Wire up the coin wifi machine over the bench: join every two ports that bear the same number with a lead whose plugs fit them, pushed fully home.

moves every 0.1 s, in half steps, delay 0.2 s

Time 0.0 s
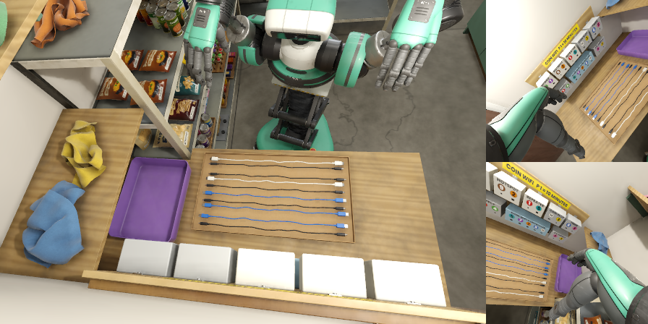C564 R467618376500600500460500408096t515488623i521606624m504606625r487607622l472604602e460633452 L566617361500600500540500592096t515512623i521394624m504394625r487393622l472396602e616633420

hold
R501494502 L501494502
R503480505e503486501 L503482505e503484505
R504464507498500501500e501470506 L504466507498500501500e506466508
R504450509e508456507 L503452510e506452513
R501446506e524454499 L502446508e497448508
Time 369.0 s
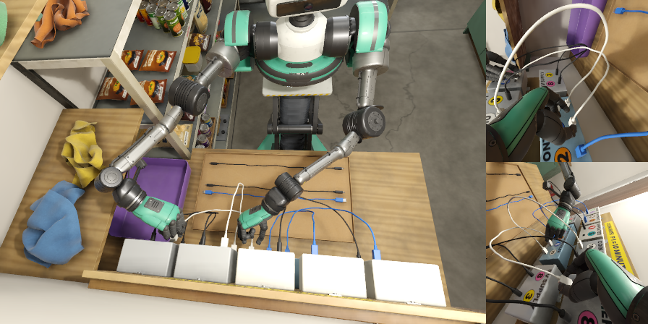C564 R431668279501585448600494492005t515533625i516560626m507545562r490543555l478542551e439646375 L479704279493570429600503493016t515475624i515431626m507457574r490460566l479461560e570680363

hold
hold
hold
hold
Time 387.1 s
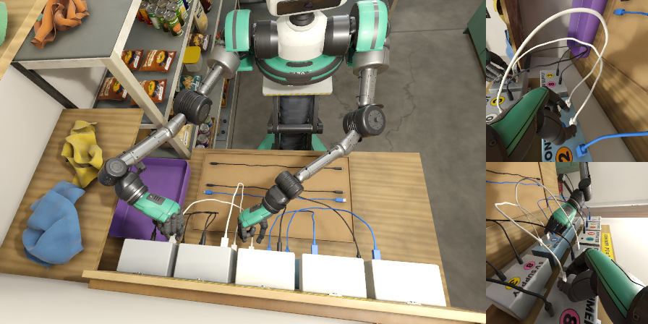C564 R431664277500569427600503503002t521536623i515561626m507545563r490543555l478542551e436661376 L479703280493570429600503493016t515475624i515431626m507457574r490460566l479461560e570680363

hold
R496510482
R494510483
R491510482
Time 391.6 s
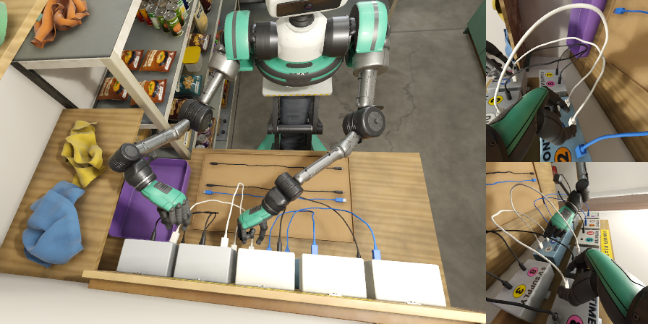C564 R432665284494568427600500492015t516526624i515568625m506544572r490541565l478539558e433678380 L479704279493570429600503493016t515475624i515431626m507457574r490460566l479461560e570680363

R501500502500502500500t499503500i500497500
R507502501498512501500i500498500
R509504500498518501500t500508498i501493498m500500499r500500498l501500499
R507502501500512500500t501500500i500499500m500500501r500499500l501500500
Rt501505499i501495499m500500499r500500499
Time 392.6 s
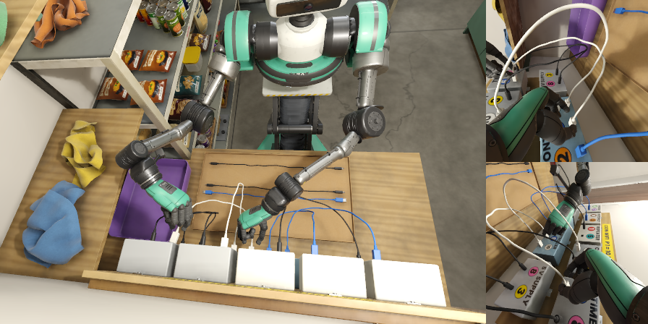C564 R433665284488568428599500483007t515532624i516563625m507543574r490540566l479539559e434682381 L479704279493570429600503493016t515475624i515431626m507457574r490460566l479461560e570680363

Ri500499501m500500501r500500501
Ri500499500
Rt500508498i501492498m500500499r500500498l500500498
Rt500499500i499500500m500501500r499500500l500499500
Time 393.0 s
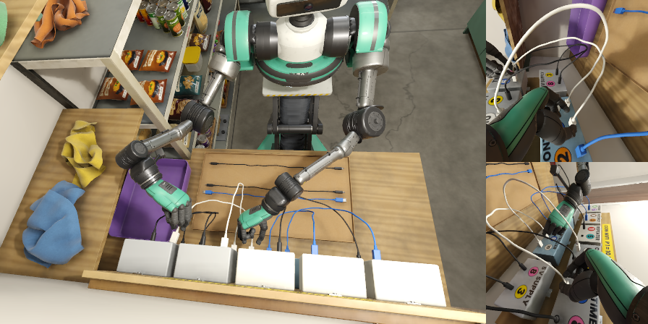C564 R433665284488568428599500483001t515535624i516560625m506543574r490540566l479539560e434682381 L479704279493570429600503493016t515475624i515431626m507457574r490460566l479461560e570680363

Rt501504499i501495499m500500499r500500499l500500499
R501500497t500497501i500503501m500500501r500500501l500500501
R500500496t500504499i500496499m500500499r501500500l501500500
R499498494t500509497i501492497m500500497r500500497l501500498
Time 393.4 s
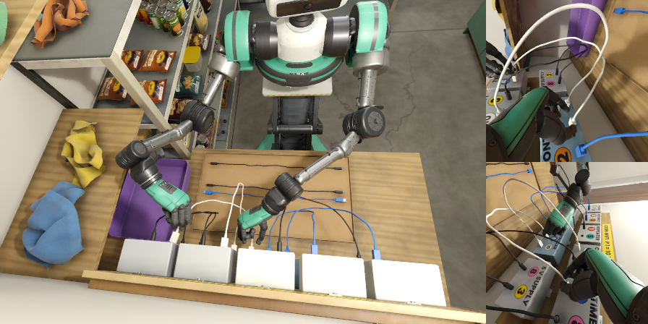C564 R433665284488568428599500483000t516538623i516556625m506544573r490540565l478539559e434682381 L479704279493570429600503493016t515475624i515431626m507457574r490460566l479461560e570680363

R497498495t499498501i499502501m500500501r500500501l501500500
Rt499496501m500500502r500500501l500500501
Rt499495501i499504501m500500502
R501500497t500497500
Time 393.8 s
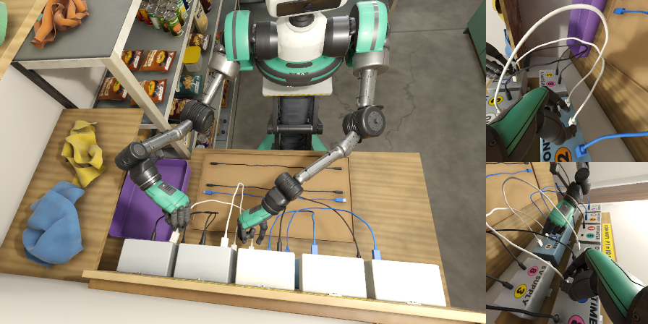C564 R433665283488568428599500483000t515538624i516557625m506543573r490540565l479539559e434681381 L479704279493570429600503493016t515475624i515431626m507457574r490460566l479461560e570680363

Rt500503500i500496500
Rt500505500
Ri501494500
Rt500505500i500498500
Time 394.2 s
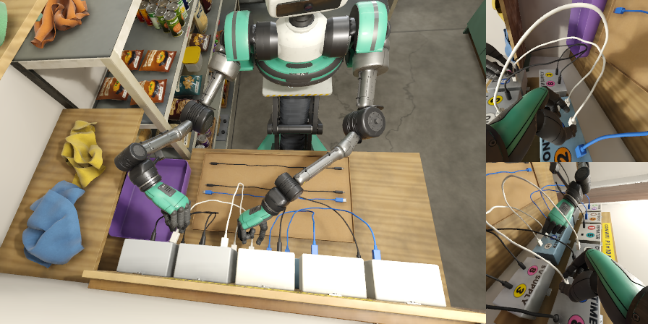C564 R433665283488568428599500483000t515536624i516558626m506544574r490540566l479539560e434681381 L479704279493570429600503493016t515475624i515431626m507457574r490460566l479461560e570680363

Rt500502499i501496499
Rt501510497i502489496m500500499r500500499l500500499
Rt501516494i503482493m500500497r500500497l501500497
Rt501519493i503480492
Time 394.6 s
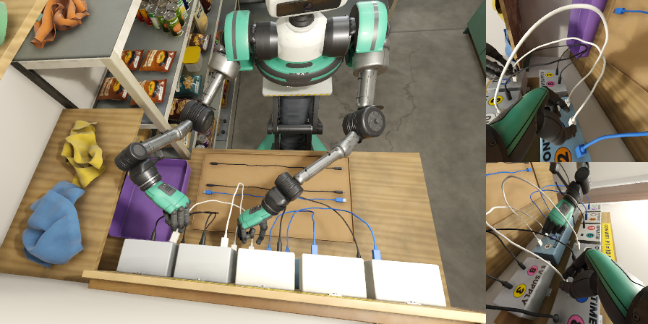C564 R433665283488568428599500483000t515538625i516556626m506544574r490540566l479539560e434681381 L479704279493570429600503493016t515475624i515431626m507457574r490460566l479461560e570680363

Rt501516494i503483493m500500497r500500497
R496498500500496500500t500511497i501488496m500500497r500500497l501500497
R494496501500490500500t500510497i499489496m500500497
R491494500500488500500t501512496i502488496m500500497r500500497
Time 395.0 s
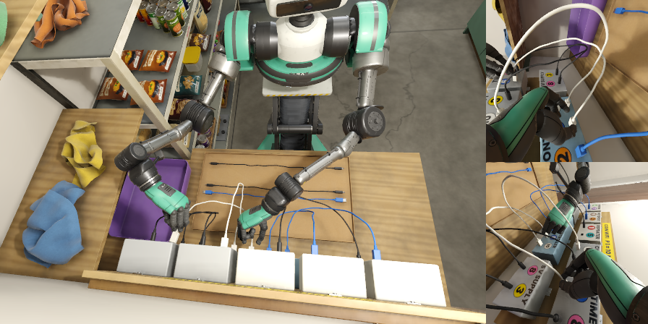C564 R433665283488568428599500483000t516539624i518554626m506544571r490540563l479539557e434680381 L479704279493570429600503493016t515475624i515431626m507457574r490460566l479461560e570680363

R491496495500488500500t501514495i503486495m500500497r500500497l500500498
R495498494t501516495i503484494m500500497l500500498
R498500492t500517494i502482493m500500497r500501498
Rt500519493i501481492m500500497l500501499
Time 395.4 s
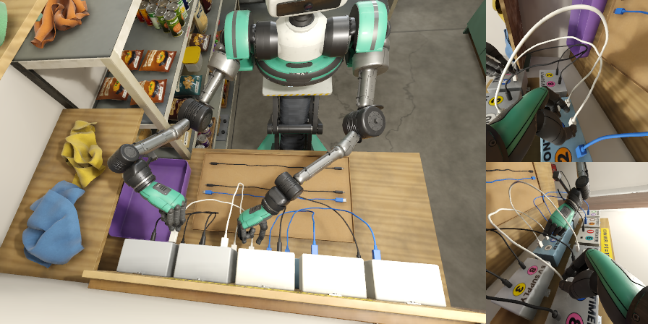C564 R431665283494568427600500492000t516538625i518554626m506544567r491540559l479539554e434677380 L479704279493570429600503493016t515475624i515431626m507457574r490460566l479461560e570680363

Ri501480492m500501498r499501499l500501499
Rm500501498r499501499
Rl500501499
hold
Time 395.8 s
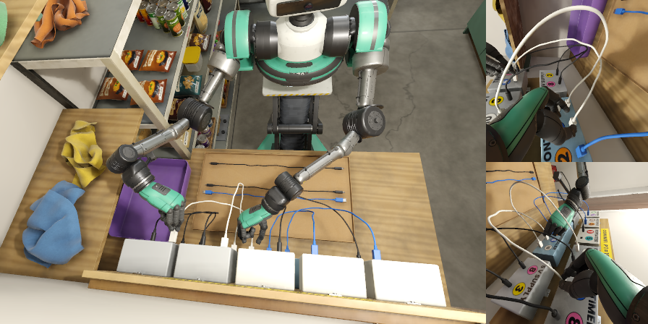C564 R431664283494568427600500492000t517538625i518553626m506544563r490541558l479540552e433676380 L479704279493570429600503493016t515475624i515431626m507457574r490460566l479461560e570680363

Rt500518493i502483493r500501499l500501499
Rt500512496i501489496m500500501r500502500l500501500
Rt500510497i501491497m500499503r500501501l500500502
Rm500499504r500500503
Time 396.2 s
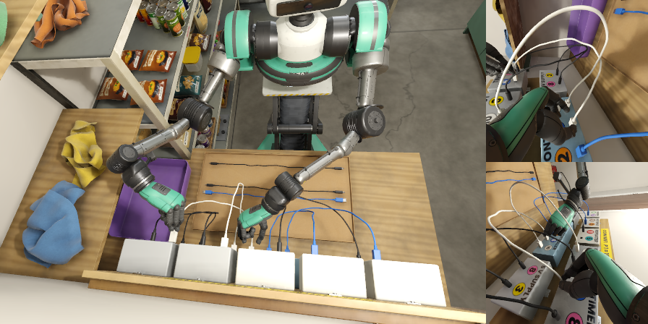C564 R431664283494568427600500492000t516538625i517552626m506545563r490542557l478541551e434676380 L479704279493570429600503493016t515475624i515431626m507457574r490460566l479461560e570680363

hold
Rm500500503r500499502l501499502
hold
R500500496m500500502r500499501
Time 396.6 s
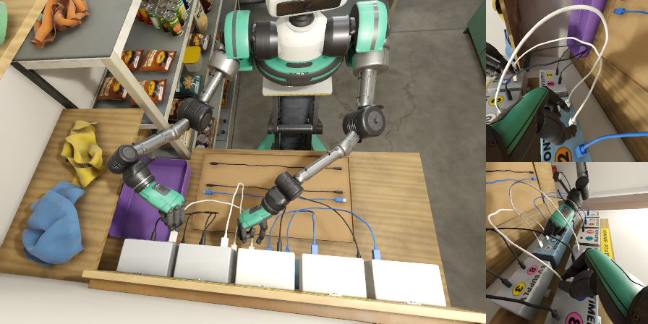C564 R431664283494568427600500492000t517538625i517552626m506544566r490542559l478541553e434676380 L479704279493570429600503493016t515475624i515431626m507457574r490460566l479461560e570680363

R500498496r500500501l500500501
R499498494
R500498491
R499498489
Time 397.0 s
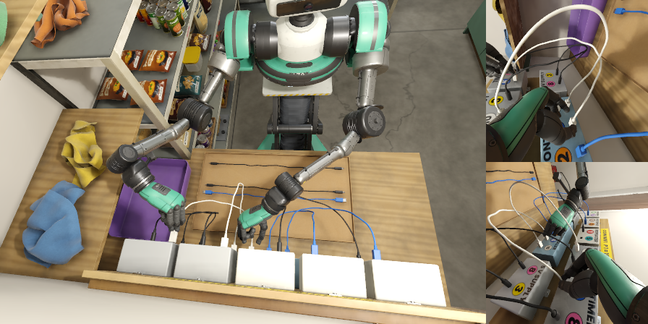C564 R431664283494568427600500492000t517538625i517552626m506544569r490541561l479540555e433676380 L479704279493570429600503493016t515475624i515431626m507457574r490460566l479461560e570680363

R499500489
R499502489
hold
hold
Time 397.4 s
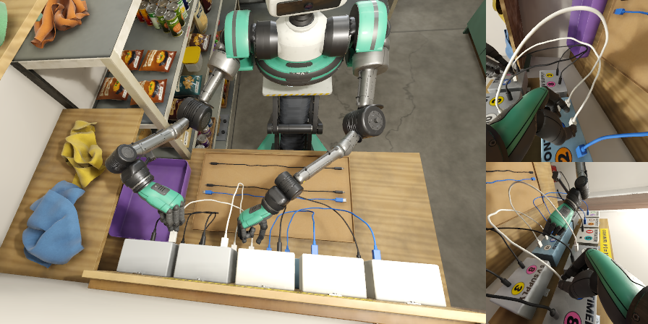C564 R431664283494568427600500492000t518537625i517552626m506544569r490541561l478540555e434675379 L479704280493570429600503493016t515475624i515431626m507457574r490460566l479461560e570680363

R501502488
R502502486
R502502486
R501504484
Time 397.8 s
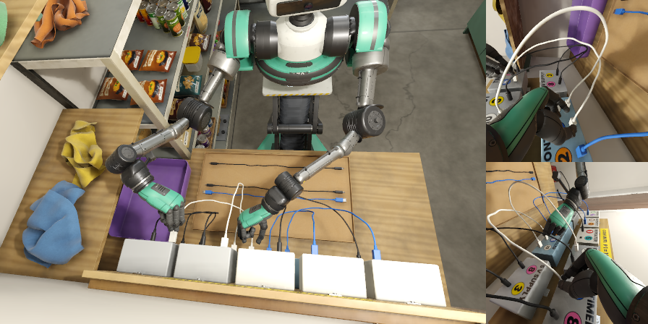C564 R431664282494568427600500492000t518537625i517552626m506544569r490541561l478540555e434675379 L479704280493570429600503493016t515475624i515431626m507457574r490460566l479461560e570680363

R500504482
R500504482
hold
R498506483
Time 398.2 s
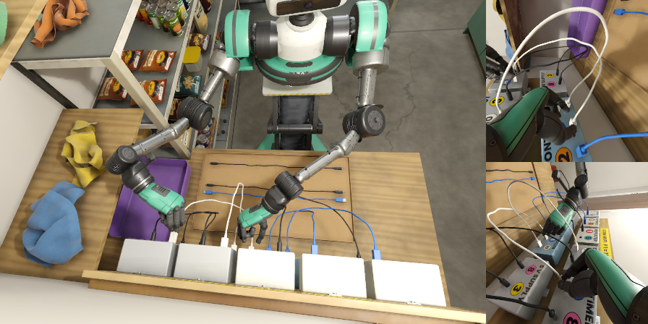C564 R431663282494569427600500492000t519538625i517552626m506544569r490541561l478540555e434674379 L479703280493570429600503493016t515475624i515431626m507457574r490460566l479461560e570680363

hold
hold
R498506483499500503500
R500506482499500507500
R499508480498500510500
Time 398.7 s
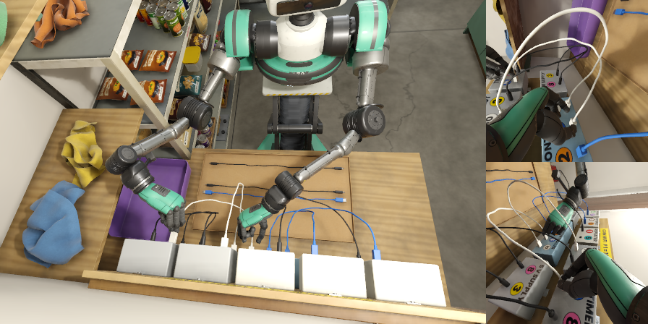C564 R432663282494569427600500492000t520538625i517552626m506544569r490541561l478540555e434674379 L479703280493570429600503493016t515475624i515431626m507457574r490460566l479461560e570680363

R498508479499500507500
R497508477500502504500
hold
R497506477498500501500
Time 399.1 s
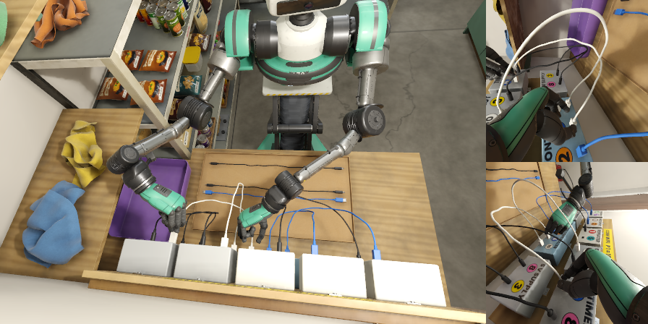C564 R432664282491568428600505492000t520538625i517552626m506544569r490541561l478540555e434673379 L479703280493570429600503493016t515475624i515431626m507457574r490460566l479461560e570680363

hold
R497508477
hold
hold
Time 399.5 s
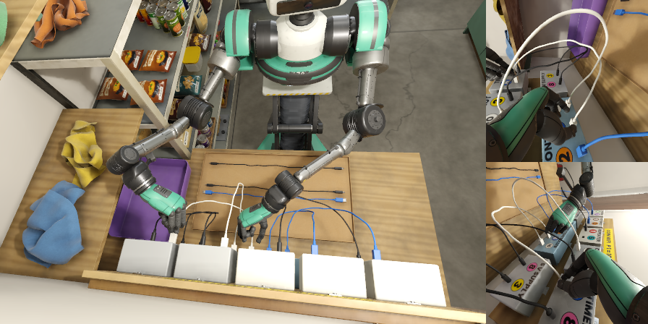C564 R432663281490568428600506492000t520537625i517551626m506544569r490541561l478540555e434673378 L479703280493570429600503493016t515475624i515431626m507457574r490460566l479461560e570680363

hold
R499506489 L500502496
R499502494t496506498i500497499m500500501r500500501l501500501 L499500498
R501500497t496496499i499508500m500500504r500499503l501499502
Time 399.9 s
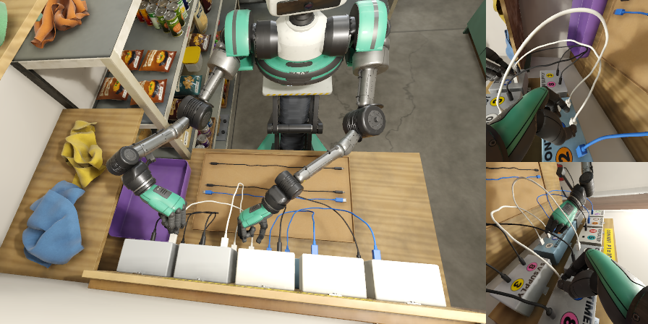C564 R431663281490568428600506492000t520537625i517551626m506544569r490541561l478540555e434673378 L479703280493570429600503493016t515475624i515431626m507457574r490460566l479461560e570680363

R502500499t496489499i498516500m500500505r500498503l501498503 L500500500
R501500502t496488499i498517499r500499503l500499503 L501500502
R501498502t496488499i498515499m500500502r500500502 L502498504
R501490506t498493500i499505500 L503492505
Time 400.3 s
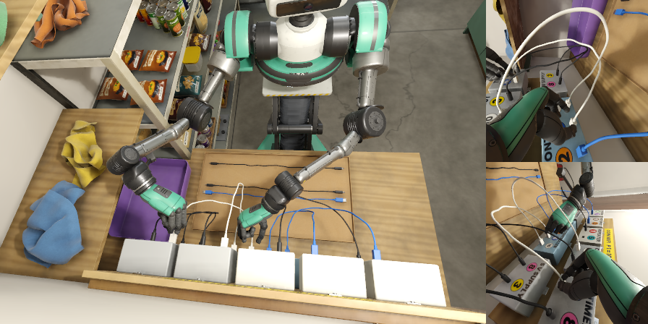C564 R432663281490568427600506492001t518535624i517557625m506544572r490540564l479539557e434674379 L479703280493570429600503493016t515475624i515431626m507457574r490460566l479461560e570681363

R500482509t500498500r500500501 L503484510
R498478519500502500500t500501501i500498501 L508482521
R498480528500504500500 L515480535
R500486540500510500500i500499500 L525474555
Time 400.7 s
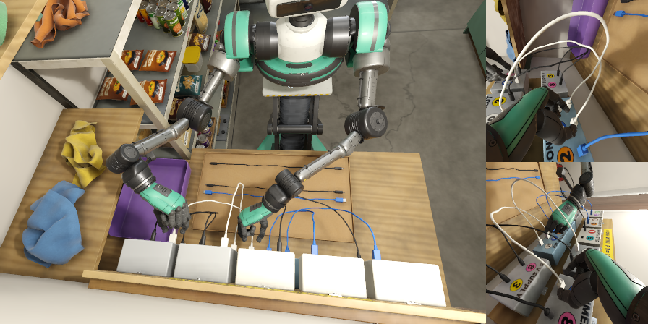C564 R432662282490568427599506492019t515523624i515570625m506544574r490540565l479539559e434674379 L479702281493570429600503493016t515475624i515431626m507457574r490460566l479461560e572681362

R502496553500518500500t500501500 L533468571
R502516559498526501500 L538462582
R505534560498534501500e494582543 L540462585
R507548559499538498500e502586548 L544476581499498503500
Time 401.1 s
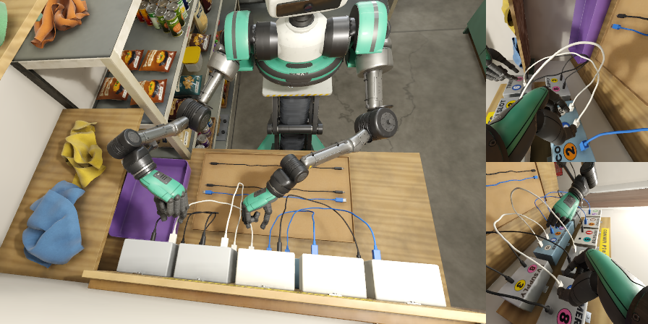C564 R431659290484568428599506484017t515525625i515569626m506544574r490540566l479539559e431680382 L484697292493570429600503493016t515475624i515431626m507457574r490460566l479461560e581684363

R508556556499538498500 L551494571497494508500
R508564556500538500500 L559520560496486515500
R507570559498538501500 L567540554492480520500
R508574561499536498500 L572558551492476520500
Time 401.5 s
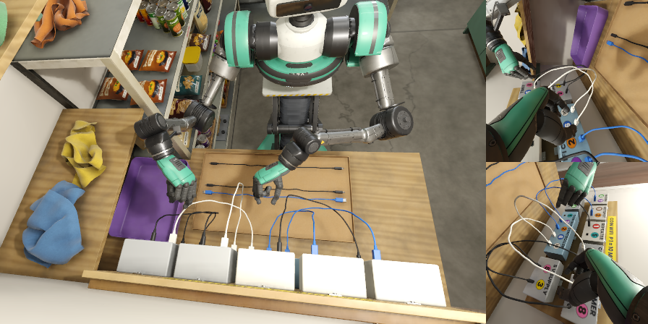C564 R431668303467567434591505459016t515525625i515569626m506544574r490540566l479539559e431697393 L493691308492568427600506495016t515475624i515431626m507457574r490460566l479461560e595688366

R508576561499536498500e524568575 L574566550491472518500
R506580557500536500500e531562576 L571570548492468515500
R506582553500534500500e531556581 L568572547495464512500
R504584549500532500500e534548582 L565570546497462508500
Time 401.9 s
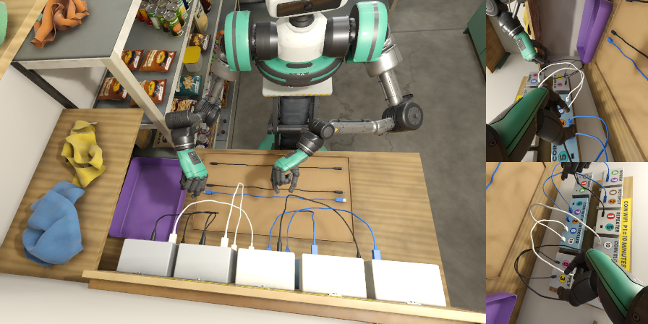C564 R432684316450567444577504436016t515525625i515569626m506544574r490540566l479539559e433713409 L508702319495563422597521511016t515475624i515431626m507457574r490460566l479461560e611701380

R503586547501534502500t500504500i500496500e538542582 L563568547500460504500t500499501i500504500
R503586543500534504500t500504499i500496499e541534578 L560564544501460502500t500497501i500506500
R506586539500534504500t501509498i501491498m500500499r500501499l500500499 L557560543502460499500t500496500
R506586539500534504500t500501500i500498500m500500501r500501500l500500501 L554556542503460496500i500504499
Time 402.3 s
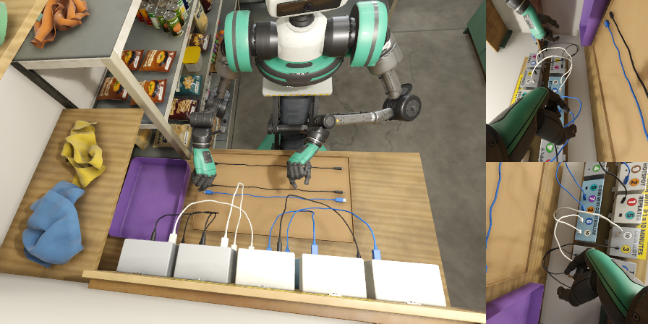C564 R432702327438567458558503419015t515526625i515568626m506544574r490540566l479539559e441724426 L522716329511561422590528535015t515475624i515432626m507457574r490460566l479461560e618712398

R503582538500534504500t501506499i501494499m500500499r500500499l500500499 L554552540504460496500t500490497i501509497m500500498r500499498l500500499
R503576541499532503500t499498501i499502501m500500501r500500501l500500501 L551546540507460496500t500498500i499500500m500499500r500499500l500501500
R503570543499530503500t500503499i500496499m499500500 L548542539509460496500i500498501
R504564545501530502500t499498501i499503501m500500501e520500550 L545540536511462495500m500500501r500500501e480518528
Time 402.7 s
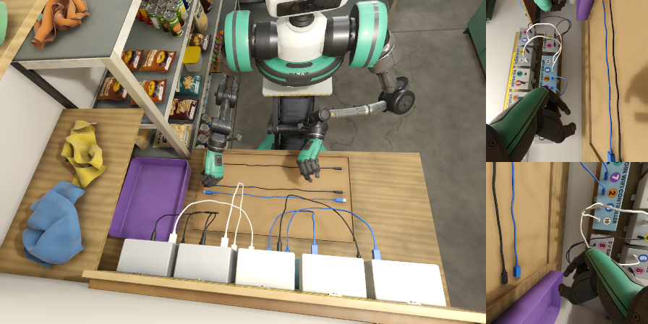C564 R433720336428565475536504407007t515531624i516562625m506543574r490541565l478539559e450729441 L535727339533562429576527559007t515469624i516439625m507457574r490460566l479461559e618718411

R503556547500528500500e509496545 L545536531513462496500i500498500e479516521
R501546551499524498500e505494547 L541532529513462496500t500501500
R502538553498522496500t500499500e505492547 L538530528513462496500
R503530555497522495500e498488546 L537526524514462497500
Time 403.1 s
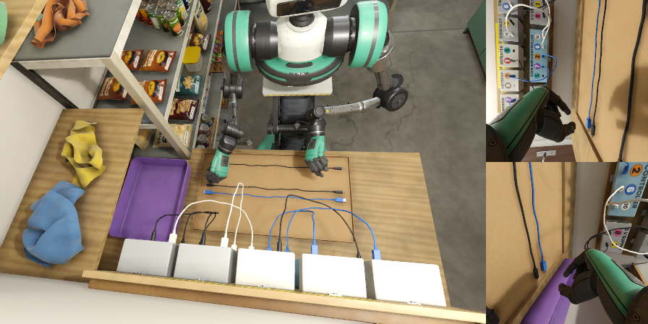C564 R434734346424564490516504401007t515531624i515563625m506543574r490541566l478539560e455729453 L546735347552566445558520579007t515469624i516437625m507456574r490459566l479461560e615722418

R503526555496520493500 L536524522514464497500
R501524555496516493500 L535524521516464496500
R502522553499514494500 L533526517517464498500e457520535
R502522544499512494500e502484539 L529528513513470500500e454520547
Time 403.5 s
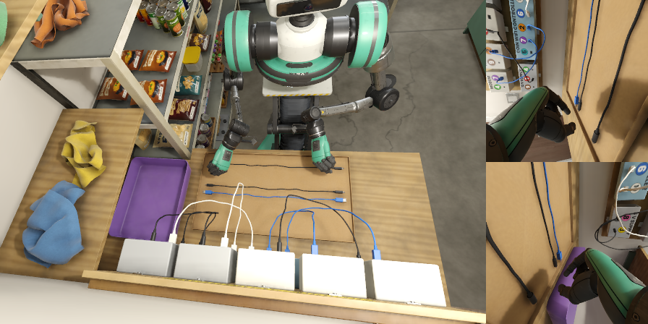C564 R434741358426567500500501400008t515530624i515563626m507544575r490541566l478539560e456727463 L554741353565569468535511593008t515470624i516437625m507456574r490460566l479461560e609725422

R501524533497510495500e493486530 L521530512511478499500e462516545
R499516521 L512518507505488497500e478508524
L504506503
hold
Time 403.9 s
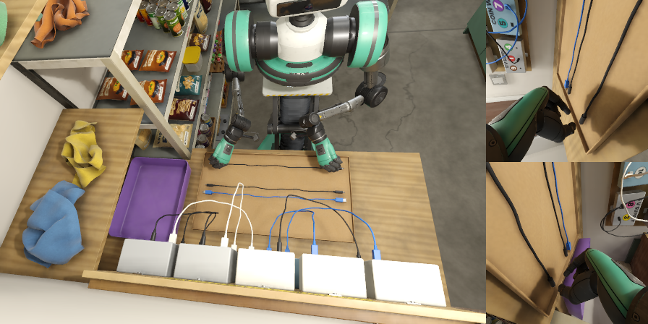C564 R434747368429571505492499400008t515530624i515563626m507544575r490541566l478539560e457723472 L560747357570571490514501599008t515470624i516437625m507456574r490460566l479461560e601729430

hold
hold
hold
L500500500
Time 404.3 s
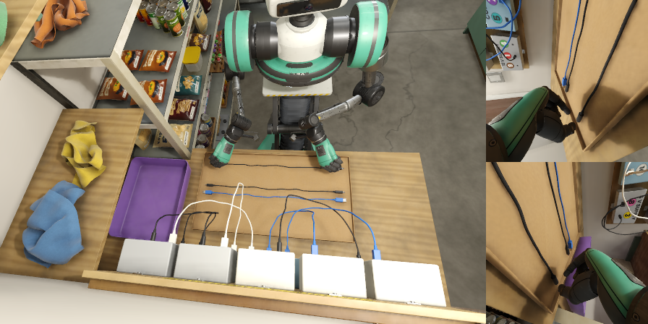C564 R434747369430571506491499400008t515530624i515563626m507544575r490541566l478539560e457723473 L561748358570571492512500599008t515470624i516437625m507456574r490460566l479461560e600729431

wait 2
L499500498
hold
L500500500
hold
R500500500 L500502500
R497508499502498499500 L500508500500498500500
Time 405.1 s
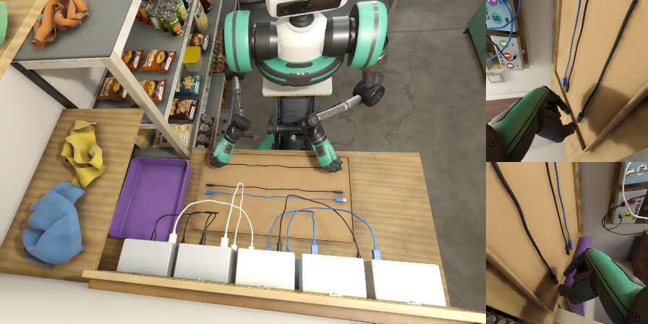C564 R434747369430571506491499400008t515530624i515563626m507544575r490541566l478539560e457723473 L561748358570570492512500599008t515470624i516437625m507456574r490460566l479461560e600729430

R496516500 L500518500e488502517
R496520502500498500500 L500522500500498500500e486504525
R498520501 L500522500e488502521
R500518500500498500500 L500518500
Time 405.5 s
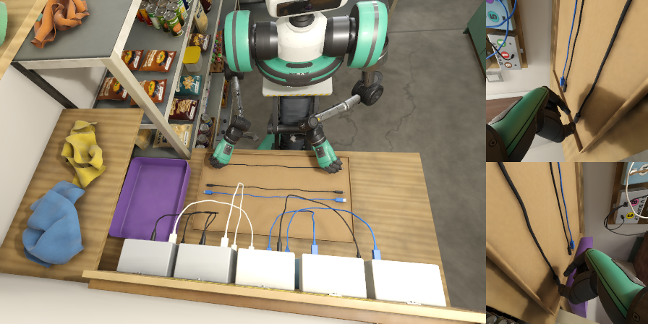C564 R434749368430571506492500400008t515530624i515563626m507544575r490541566l478539560e457722473 L561751357571570492511500599008t515470624i516437625m507456574r490460566l479461560e599729432

R500514500t500503500i500497500 L500512500t500497500i500502500
Rt500505500i501494500 L500508500t500495500i500504500
R500504500 L500504500
Rt500504500i501494500 L500502500t500495500i500504500
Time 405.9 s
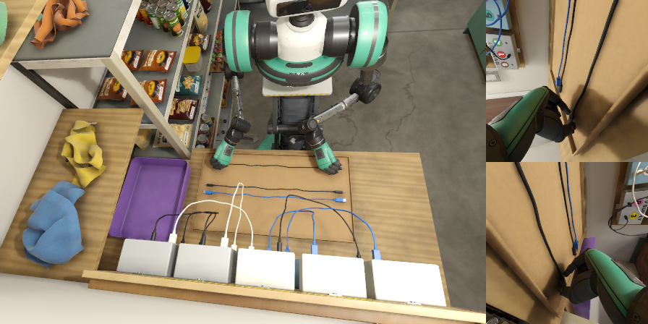C564 R434753369430571505493500400006t515532624i515562626m507544575r490541566l478539560e457722474 L561754357571571493511500599007t515469624i516438625m507457574r490460566l479461560e597730435

R501504502t500504500i501494500 L500504500t501496500i501505500
Rt501500500i500495500 Lt501496500i501506500
Rt501504498i501493497m500500499r500500499l501500499 Lt501500500i500503500
Rt501509497i502489496m500500497r500500497l501500497 Lt501495498i501506498m500500499l500499499
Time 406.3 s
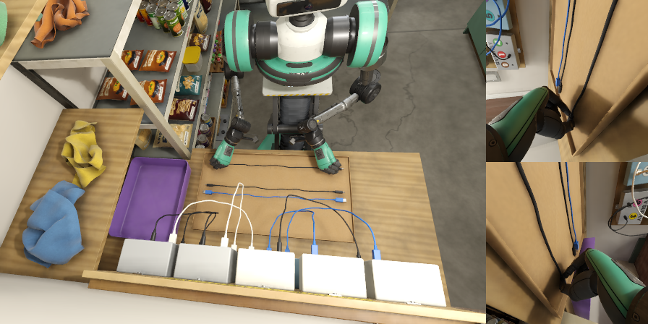C564 R434753368430571504493499400001t515535625i516559627m507544575r490541566l478539560e457722474 L561754357570570492511501599001t515464625i515440626m507457574r490460566l479461560e597730435

Rt501511497i502488495 Lt501491497i502510496m500500497r500500497l501499498
Rm500500497r500500497l501500497 Lt501489497i502511496l501499497
Ri502488496m500500497r500500497l501500497 Li502512496m500500497
Rm500500497 Lm500500497r500500497l500500498
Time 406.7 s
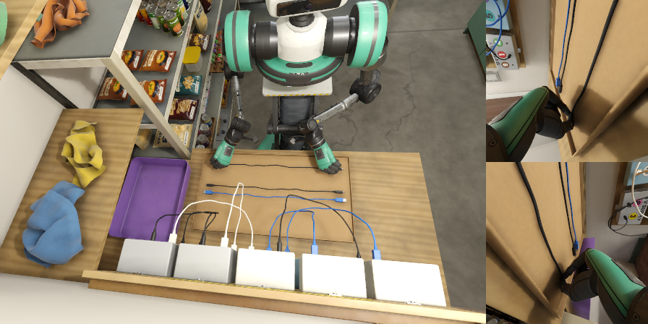C564 R434753368430571504493499400000t515536624i516558626m507544572r490540563l479539557e457722474 L561754357571570492511501599000t515463624i516441626m507456573r490459564l479461558e597730435

Rm500500497r500500497l500500498 Lm500500497l500500498
Rm500500497r500500497l500500498 L501502502m500500497r500500497l500500498
hold
Rm500500497r499501497l500501498 Lm500500497r500500497l500499498
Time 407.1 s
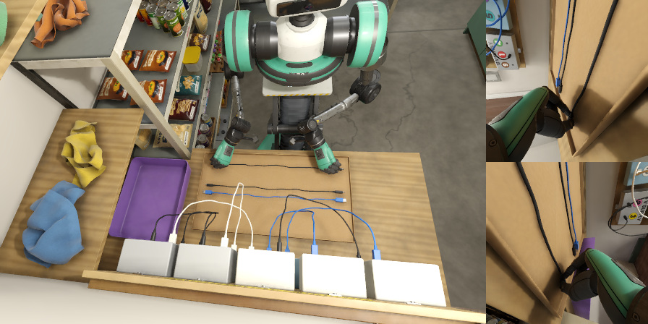C564 R434753368430571504493499400000t514536624i516558626m507544568r491540560l479539554e457722474 L561754357571570492511501599000t514462624i516441626m507456569r490460561l479460555e598730435

hold
Rt502509497m500500497 Lm500500497r499499497l500499498
R500502500 L501500502
R500490500t502507498i502490497m500501498r500501499l500501499 L501490502t502493498i502510497m500499497l500499498
R500476496 L500476496t501494498i501509497r500498499
R498456479503500501500t501505499i501493498m500501500r500502500l500501500 L497458477503500501500t501496498i501506498m500499500r500499500l501500500
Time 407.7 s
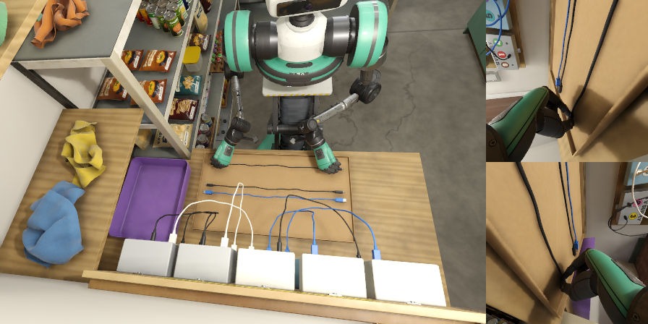C564 R434753368430571505493500400000t515536624i516558626m507544564r490541557l479540552e457722474 L561754357570571492511500599000t514462624i516441626m507456565r490459557l478459552e598730435

R497448459507500501500t500504499i500495498m500500502r500501501l500500501 L495450458507500501500t500496499i500505499m500500502r500500502l501501502e462508468
R496458437509500500500m500499503r500500502l500500502 L493460441509500500500m500501503e452508457
R495478427508500498500m500499503r500499503l501499502 L491478428508500498500m500501503r500500503l500501502
R492492421508500498500m500499503l501499502 L492490421506500499500i501505498r500500502
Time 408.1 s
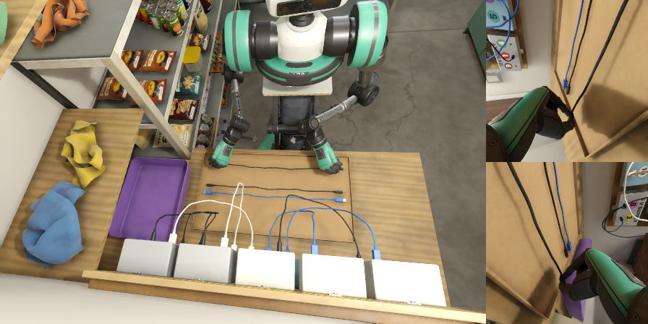C564 R433745364429571506493502400001t515535625i516557626m507545564r490543557l478541552e456725467 L560746353570571494511498599001t515464624i516442626m507455564r490458557l479459552e594730431

R493498419506500499500 L493498419506500499500
R494504420506500499500 L492504421506500499500
R495510427506500499500e487498419 L492510426506500499500
R495514436507500501500e482492433 L493514436507500501500
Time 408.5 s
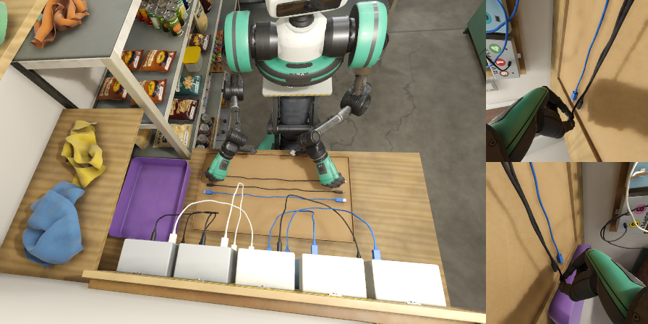C564 R432742348430571511493508401000t515535625i516557626m507544567r490542560l479540554e457730446 L559744337571570499510492599000t515464625i516442626m507456567r490459560l478460554e585730419

R495516449506500499500t500506498i501494498 L495516449505500502500t501494498
R499510471504498498500 L497510470503502501500t501493498i501506499
R500504491t500507498i501493498m500500499 Lr500500499
Rt501505499i501494499 Lt501495498i501506498
